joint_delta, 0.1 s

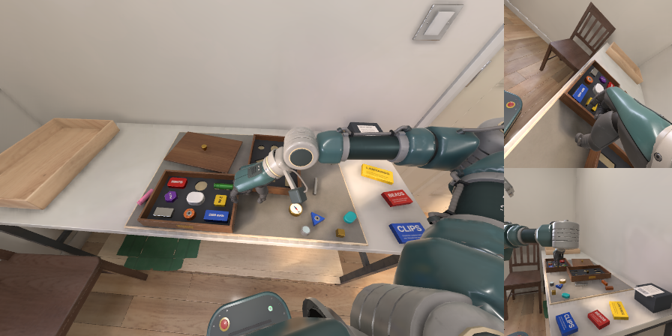R joints 101 66 -107 133 97 -43 -15, 374 -73 84, 3 5 -100, 22 97 5, 35, tips 15 12 124, 15 81 126, 6 44 74, -10 40 66, -21 39 59. Torso joints 576. Base. Head -14 49. Camera 128 -23 515, 64 -16 -76, -25 -97 0

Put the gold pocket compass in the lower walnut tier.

R494594515495587435355499t500500500i499500500m500500500r500500500l500500500 B500500500 E501500
